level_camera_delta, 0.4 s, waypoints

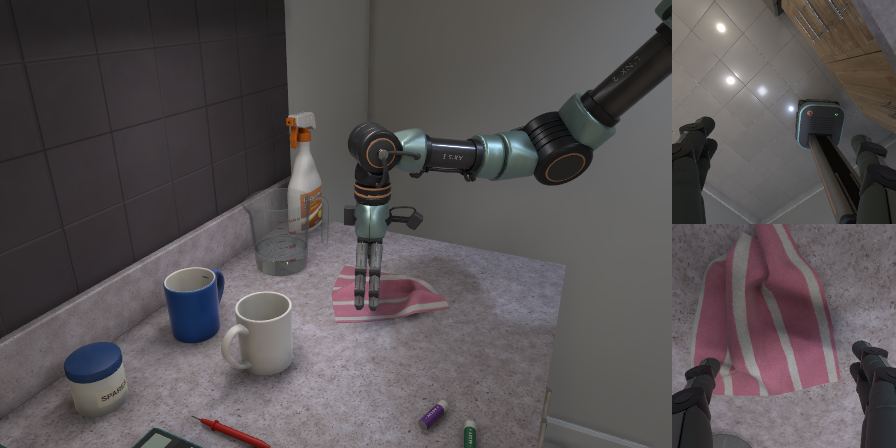R 58 449 785, 0 100 -1, -14 -1 -99, 126, tips 0 -73 147, 12 73 147, -12 74 147. L 404 192 64, 0 100 0, -33 0 94, 126, tips 0 75 145, 12 -74 147, -12 -74 147. Camera 495, 0 40 92, 100 0 0

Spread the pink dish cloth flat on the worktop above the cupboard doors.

R548471503500486500500t500498499i500501500m500499500 L500500500500500500500
